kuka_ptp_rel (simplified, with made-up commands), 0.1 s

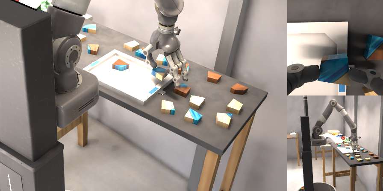R joints -2 28 -18 118 3 41 59, 517 -110 72, 1 -1 -100, -8 -100 1, 43, tips 0 -36 158, 30 95 176, 0 31 160, -30 99 174. Torso joints 771. Base. Camera -679 -729 926, 70 40 -59, 55 -83 9

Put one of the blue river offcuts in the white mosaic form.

PTP_REL {A1 -2.77, A2 -0.99, A3 0.02, A4 1.73, A5 -0.10, A6 -0.85, A7 2.68}
GRIP(28.6)
